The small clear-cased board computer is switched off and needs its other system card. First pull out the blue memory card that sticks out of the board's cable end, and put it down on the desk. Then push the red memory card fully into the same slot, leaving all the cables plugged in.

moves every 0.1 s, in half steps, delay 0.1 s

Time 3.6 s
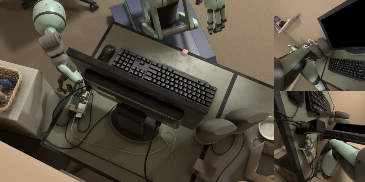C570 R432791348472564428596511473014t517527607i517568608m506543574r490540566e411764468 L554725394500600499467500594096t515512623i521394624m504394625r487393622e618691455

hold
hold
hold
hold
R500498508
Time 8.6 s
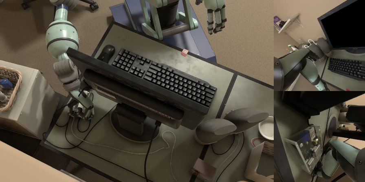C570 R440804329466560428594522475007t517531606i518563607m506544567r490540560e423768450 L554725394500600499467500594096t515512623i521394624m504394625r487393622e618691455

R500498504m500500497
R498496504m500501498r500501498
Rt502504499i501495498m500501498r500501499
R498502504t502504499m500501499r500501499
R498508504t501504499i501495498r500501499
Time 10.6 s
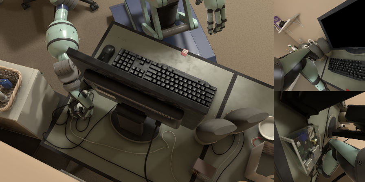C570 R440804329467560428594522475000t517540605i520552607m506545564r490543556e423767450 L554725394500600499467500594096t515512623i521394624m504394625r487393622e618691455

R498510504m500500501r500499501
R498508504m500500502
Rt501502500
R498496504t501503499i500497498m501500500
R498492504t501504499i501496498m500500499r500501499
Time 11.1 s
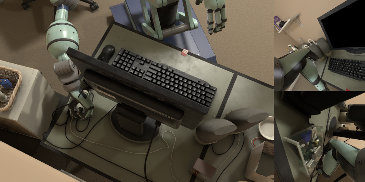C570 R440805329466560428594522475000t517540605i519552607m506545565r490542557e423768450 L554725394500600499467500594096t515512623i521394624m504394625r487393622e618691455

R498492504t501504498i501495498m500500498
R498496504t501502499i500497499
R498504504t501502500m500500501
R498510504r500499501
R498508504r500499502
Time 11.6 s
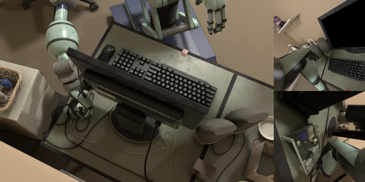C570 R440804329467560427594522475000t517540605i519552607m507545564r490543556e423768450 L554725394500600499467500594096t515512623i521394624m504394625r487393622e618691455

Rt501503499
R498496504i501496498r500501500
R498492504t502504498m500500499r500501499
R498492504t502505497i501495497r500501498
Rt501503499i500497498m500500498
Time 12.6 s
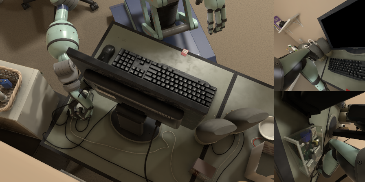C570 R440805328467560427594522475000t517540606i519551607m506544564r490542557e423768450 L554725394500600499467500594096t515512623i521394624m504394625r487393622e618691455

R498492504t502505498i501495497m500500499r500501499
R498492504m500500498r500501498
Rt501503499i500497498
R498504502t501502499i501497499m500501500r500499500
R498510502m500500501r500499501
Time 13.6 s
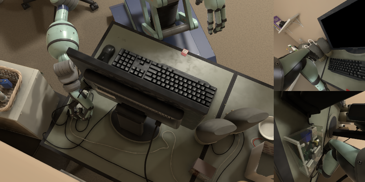C570 R440804328467560428594522475000t517540606i519551608m507545565r490542558e423767449 L554725394500600499467500594096t515512623i521394624m504394625r487393622e618691455

Rt501503499
R498504504m500500501r500500501
R498510504r500499501
hold
hold
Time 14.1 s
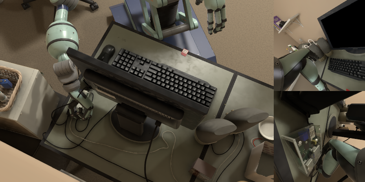C570 R440805328467560427594522475000t517540606i520551608m507545565r490543558e423768449 L554725394500600499467500594096t515512623i521394624m504394625r487393622e618691455

R498496504t502504498i500496498m500500499r500500499
R498492504t502505498r500501499
R498492504t502506497i501495497m500500498r500501498
R498496504t502503499i501497498
R498504504t501503499m499500500r500499500
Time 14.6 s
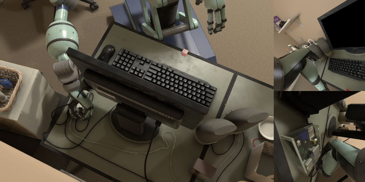C570 R440804328467560428594522475000t517540606i519551608m507545564r490543557e423767449 L554725394500600499467500594096t515512623i521394624m504394625r487393622e618691455

R498510504m500500501r500499501
Rm500500502r500499502
Rt501504498i500496498
R498496504i500496498m501500500r500501500
R498492504t502505498m500500499r500501499
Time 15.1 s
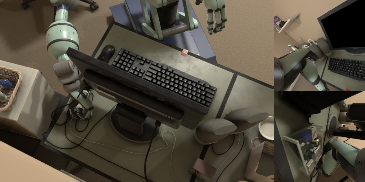C570 R440805328467560428594522475000t516541606i520550607m506545565r490542558e423768449 L554725394500600499467500594096t515512623i521394624m504394625r487393622e618691455

R498492504t502506497i501495497m500500498r500501498
Rt502503498i501497498
R498504502m499500500r500499500
R498510502m500500501r500499501
Rt501503499i500497499m500500502r500499502
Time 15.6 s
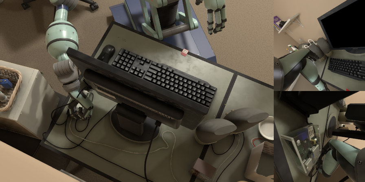C570 R440804328467560428594522475000t517541606i520550607m506545563r490543556e423767449 L554725394500600499467500594096t515512623i521394624m504394625r487393622e618691455

hold
R498496506t501505498i500496498
R498490506m500500499r500501499
R498492504
Rt502504498i501497498
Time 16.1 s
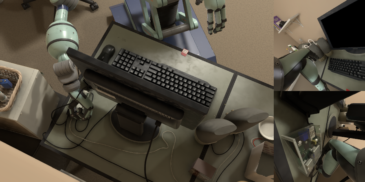C570 R440804328467560428594522475000t516541606i519550608m506544565r490542557e423767449 L554725394500600499467500594096t515512623i521394624m504394625r487393622e618691455

R498504502m500500501r500500501
R498508504
R498504504r500499501
R498500504
R498498504t501505498i500496498
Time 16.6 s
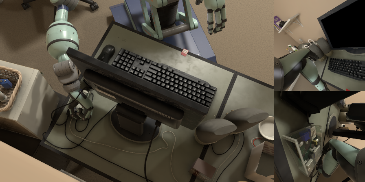C570 R440805328467560427594522475000t517541606i520550607m506544565r490542558e423768449 L554725394500600499467500594096t515512623i521394624m504394625r487393622e618691455

Rt501505497i500495497m500500499r500501499
Rt502506497m500500498r500501498
Rt502504498i501497498
Rt502503498m500500499r500500499
R498496504t501499499i500502499m500500502r500499502
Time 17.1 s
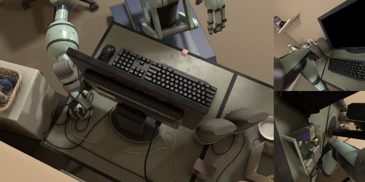C570 R440804328467560428594522475000t517541606i520550608m507545563r490543556e423767449 L554725394500600499467500594096t515512623i521394624m504394625r487393622e618691455

R498492504t501492500i499511500m500500506r500499505
R498490504t500487501i498515501m500501508r500500507
R498488504t500486501i498515501m500499505r500499506
R496488506508504496500m500499505r500499505
R496490508516506491500t500497500r500498503
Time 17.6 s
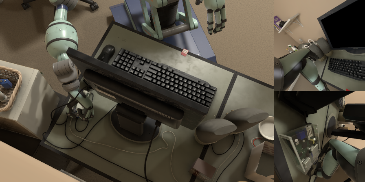C570 R440802328467562429594522475014t517527607i518567608m507544572r490541564e423766449 L554725394500600499467500594096t515512623i521394624m504394625r487393622e618691455

R496492508517506489500
R494494508519506489500
R494492508519508487500
R494490506519508487500
R494492508519506489500
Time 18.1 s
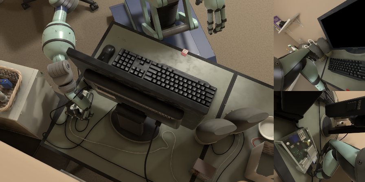C570 R439801330470577444595516472014t517526607i517568608m507543574r490540566e424763443 L554725394500600499467500594096t515512623i521394624m504394625r487393622e618691455

R496494508517506489500
R496496506
R498498506504502498500
hold
R498498504
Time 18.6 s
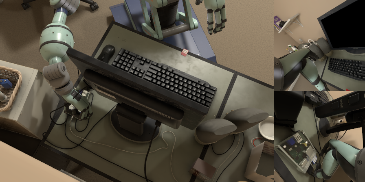C570 R439801331473583452595514471014t517526607i517568608m507543574r490540566e426761441 L554725394500600499467500594096t515512623i521394624m504394625r487393622e618691455

R498500504
R498506504498504502500
R498512504496506502500
R496514506496506502500
R496512506496506502500
R498510504498504502500
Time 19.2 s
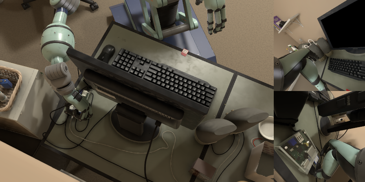C570 R438803331469582451593515467014t517526607i517568608m507543574r490540566e425763443 L554725394500600499467500594096t515512623i521394624m504394625r487393622e618691455

R500506504
R500506504
R500506504
R500506504t502500500
hold
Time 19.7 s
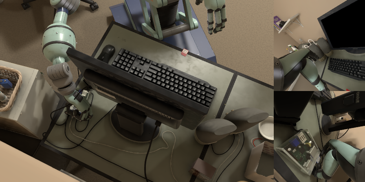C570 R438805331468581451593516465014t516527606i517568608m507543574r490540566e425763443 L554725394500600499467500594096t515512623i521394624m504394625r487393622e618691455

hold
hold
R500500504t503499500
R500496502
R502498500
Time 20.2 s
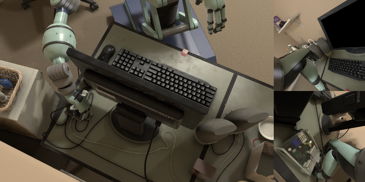C570 R438804331468581451593516466015t517526606i517568608m507543574r490540566e426763442 L554725394500600499467500594096t515512623i521394624m504394625r487393622e618691455

R502500498
R500504500
R498506502t501501501
R498508504
R498508504t501501501
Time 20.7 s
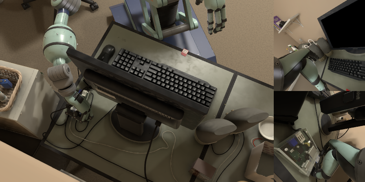C570 R438805330468581451593515466015t518526606i517568608m507543574r490540566e427763441 L554725394500600499467500594096t515512623i521394624m504394625r487393622e618691455

Rt501501500
hold
hold
R498500508
R498496508
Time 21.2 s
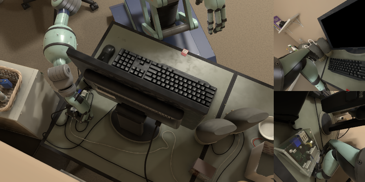C570 R438805330468581451593516466015t517526606i517568608m507543574r490540566e426764442 L554725394500600499467500594096t515512623i521394624m504394625r487393622e618691455

R499498510
R501500512
R501504510
R498506508
R498506506
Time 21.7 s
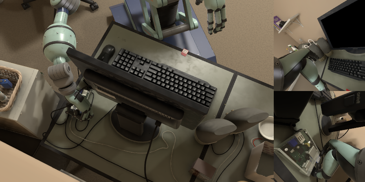C570 R439804331468581451593516466014t517526606i517568608m507543574r490540566e426764443 L554725394500600499467500594096t515512623i521394624m504394625r487393622e618691455

hold
Rt503500501
hold
Rt502500501i500498500
R498504506t501499500i500495500
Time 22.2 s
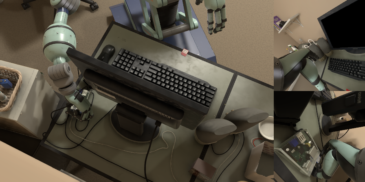C570 R439805331468581451593516466014t516527606i517568608m507543574r490540566e426764443 L554725394500600499467500594096t515512623i521394624m504394625r487393622e618691455

R496504506
Ri500495500
Ri501495500
Ri501495500
Rt502500500i500499499
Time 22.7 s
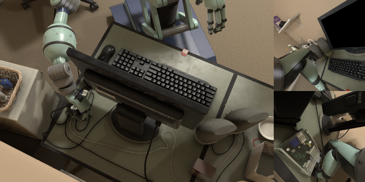C570 R439805331468581451593516466011t515526606i518561608m507543574r490540566e425764443 L554725394500600499467500594096t515512623i521394624m504394625r487393622e618691455

Rt502504499i500498498m500500499r500500499
Rt502506499i501496497m500500497r500500497
hold
Rt502505498i501494497m500500497r500500497
Rm500500497r500500497
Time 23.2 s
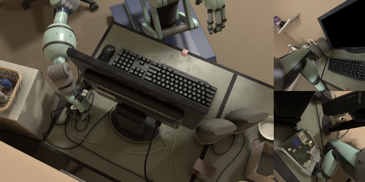C570 R438805331468581451593516466009t516528607i518562608m507544571r490540564e425764443 L554725394500600499467500594096t515512623i521394624m504394625r487393622e618691455

Ri501494498m500500497
R498496506m500500497r500500497
R498492506
R498494504m500500497r500501497
Rt500502497i500495498m500500497
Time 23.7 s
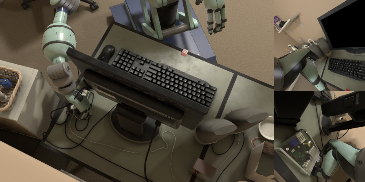C570 R438804331468581451593516466009t517529607i518562608m507544567r490540559e425763443 L554725394500600499467500594096t515512623i521394624m504394625r487393622e618691455

R500502504t500500498i500497499m500501498r500501499
R500508504m500501501r500501501
R498508504m500500502
R498504504t501502499
R498496504i501496499
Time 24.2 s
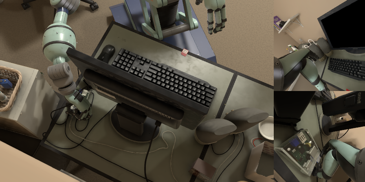C570 R438805331468581451593515466010t516528606i518562608m507544566r490542559e425764443 L554725394500600499467500594096t515512623i521394624m504394625r487393622e618691455

R498492504t502503498i501495498
Rt501503498m500501499r500501499
Rt500501498i500496498
R498502504i500497499m499500500r500500501
R498508504m500499501
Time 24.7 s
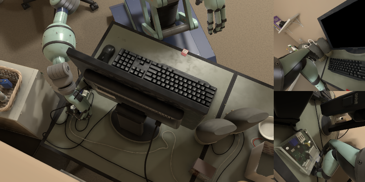C570 R438804331468581451593516466010t517529607i518562608m507545566r490543558e425763443 L554725394500600499467500594096t515512623i521394624m504394625r487393622e618691455

hold
Ri501496499m500500501
R500498504t501502499
R500492504t502503498i501495498m500500499r500500499
Rt501504498r500500498
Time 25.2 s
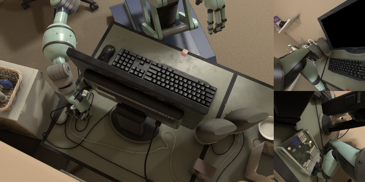C570 R438805331468581451593516466010t516528606i518562608m506544567r490542560e425763443 L554725394500600499467500594096t515512623i521394624m504394625r487393622e618691455

R498498504t500502498i500497498
R498504504i500497499r500500501
R498508504m500500501
Rt500501499
Ri501495499
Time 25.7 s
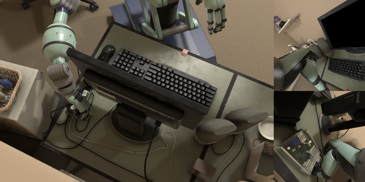C570 R438805331468581451593515466009t516529606i518563608m506544566r490542559e426764443 L554725394500600499467500594096t515512623i521394624m504394625r487393622e618691455

R498498504t501502499i501495498r500500499
R498492504t501503498m500501499
Ri501494498m500501498r500500498
R498498504t500502498i501496498
R498504504t500501499m500499500r500500501
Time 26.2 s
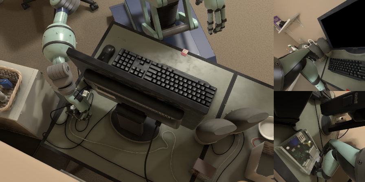C570 R438804331468581451593516466010t517529607i518562608m506545566r490542558e425763443 L554725394500600499467500594096t515512623i521394624m504394625r487393622e618691455

R498508504m500499502
Ri500496499
Rt500501498
R498498504t501502498i501495498
R498494504t501503498m500501499r500500499
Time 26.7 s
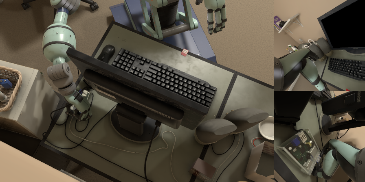C570 R438805331468581451593515465009t516529607i518562609m506544567r490542559e426764443 L554725394500600499467500594096t515512623i521394624m504394625r487393622e618691455

R498494504i501494497m500501498r500500498
Rt500501498i500496498
R500504504i500496499m500499500r499500500
R498508504m500499501r500500501
R498508506t500501499m500499502r500500502
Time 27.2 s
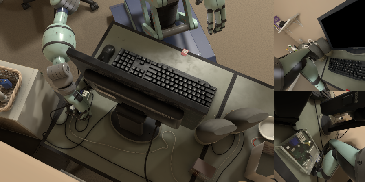C570 R438804331468581451593515466010t517528606i518562608m506545565r490542558e426763442 L554725394500600499467500594096t515512623i521394624m504394625r487393622e618691455

R500504506t501502499m500500501
R498498504i501495498
R498492504t501503498m500501499r500500499
Ri501494497m500501498r500500498
Rt500502498i501496498
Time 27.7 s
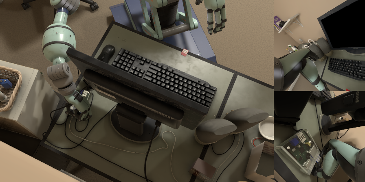C570 R438804331468581451593516466010t517529607i518562608m506544566r490542559e425763442 L554725394500600499467500594096t515512623i521394624m504394625r487393622e618691455

R498504504t500501499m500499500r501500500
R498508504m500499501r500500501
Rm500499502r500500502
R498506504m500500501
Rt500502498i500495498
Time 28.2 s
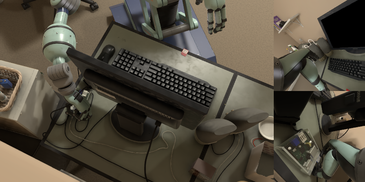C570 R438805331468581451593515465009t516528607i518562608m506544567r490542559e426764442 L554725394500600499467500594096t515512623i521394624m504394625r487393622e618691455

Rt501503498m500501499r500500499
Ri501494498m500501498r500500498
Rt501504498m500501497r500501497
R498502506494502502500
R498498506470502510500t501504497m500500498r500501498
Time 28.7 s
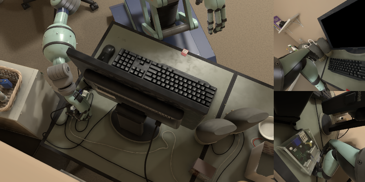C570 R438805330468581450592516465009t516529607i518562608m506545564r490543557e426764442 L554725394500600499467500594096t515512623i521394624m504394625r487393622e618691455

R500494508453500514500
R501494510464498510500
R498498506490500503500
R496504500526502493500t500502497i501494498
R496508498547500486500t500501498i501496498m500500501r500500501e556484417
